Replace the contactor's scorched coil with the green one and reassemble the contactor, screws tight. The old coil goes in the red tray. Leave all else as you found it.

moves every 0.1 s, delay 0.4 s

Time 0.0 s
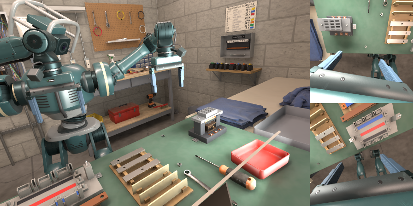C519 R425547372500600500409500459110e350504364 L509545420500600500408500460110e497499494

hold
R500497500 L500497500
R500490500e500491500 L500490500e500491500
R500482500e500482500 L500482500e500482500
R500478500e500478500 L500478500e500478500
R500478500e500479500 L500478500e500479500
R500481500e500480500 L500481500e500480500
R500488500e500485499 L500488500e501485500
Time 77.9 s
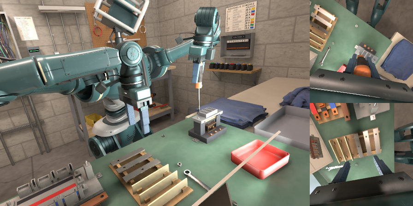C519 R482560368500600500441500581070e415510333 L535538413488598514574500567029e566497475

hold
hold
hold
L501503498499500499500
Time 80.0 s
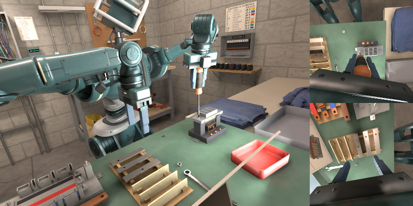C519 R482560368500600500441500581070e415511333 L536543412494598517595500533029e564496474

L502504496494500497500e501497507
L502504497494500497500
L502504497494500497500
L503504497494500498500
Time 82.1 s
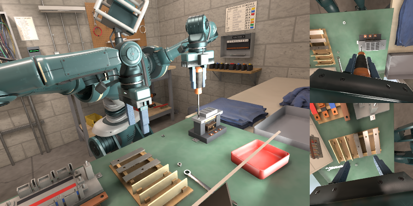C519 R482560368500600500441500581070e415511333 L536543411500600498594500533029e566495481

hold
hold
hold
L500505500
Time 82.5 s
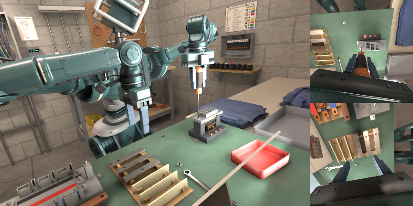C519 R482560368500600500441500581070e415511333 L536543411500600499594500533029e566495480

L500507499501496500500
L501507499501476500500e498495499
L501507500501455500500e496490502
L501507501500445500500e496490503
L501507501500442500500e495489503
L502507501501443500500e494487503
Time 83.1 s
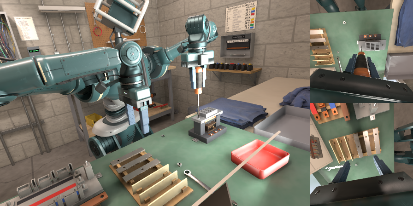C519 R482560368500600500441500581070e415511333 L536543411500600499594500535029e566495480

L501507501501443500500e494488502
L501507502501442500500e493487502
L500506502501442500500e492486502
L500506502501442500500e491486501
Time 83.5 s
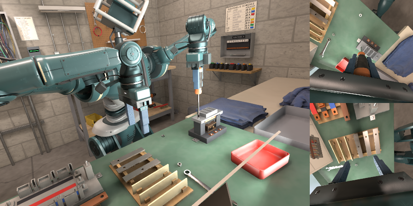C519 R482560368500600500441500581070e415511333 L537543411500600499533501594029e563488482

L499506502502443500500e489485500
L499506502502443500500e488485499
L499506502502443500500e487484499
L498506502502443501500e486484498
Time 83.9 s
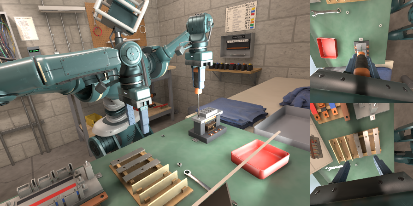C519 R482560368500600500441500581070e415511333 L537543411500600499448501586029e560481483

L498506502502443501500e484484497
L498506501502443501500e483484497
L498506501502442501500e488490496
L498506501502442501500e496497497
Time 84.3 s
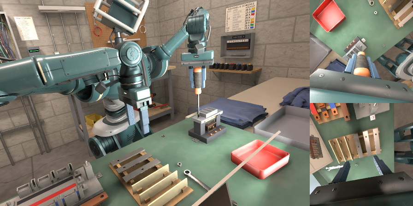C519 R482560368500600500441500581070e415511333 L536544411500600499401500516029e554474484

L498506500501442502500e498499497
L498506500501443502500e499501497
L498506500501443502500e502503497
L498506499501443502500e505505498
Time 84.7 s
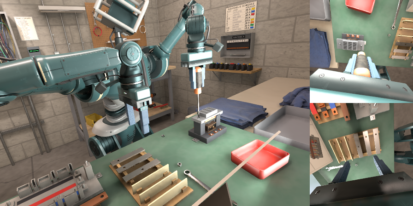C519 R482560368500600500441500581070e415511333 L536544411501600499424500435029e549469483

L499506499500446502500e501501498
L499506500500466502500
hold
hold
